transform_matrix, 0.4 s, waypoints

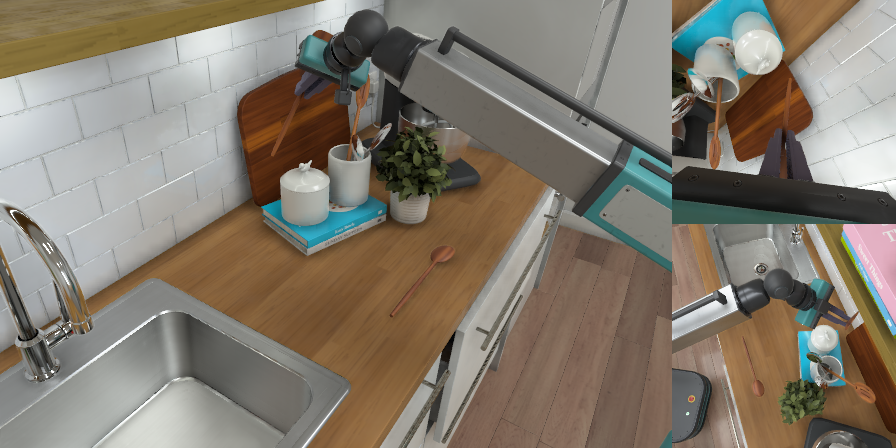R 951 357 339, 81 2 -59, 28 87 41, 10. Camera 7 829 692, 72 -43 -55, -50 -87 3
matrix: -0.520 0.281 0.807 0.951 0.497 0.868 0.017 0.357 -0.695 0.410 -0.591 0.339; gripper: 0.010

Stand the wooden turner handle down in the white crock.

matrix: -0.648 0.096 0.755 0.947 0.080 0.995 -0.058 0.311 -0.757 0.023 -0.653 0.359; gripper: 0.001
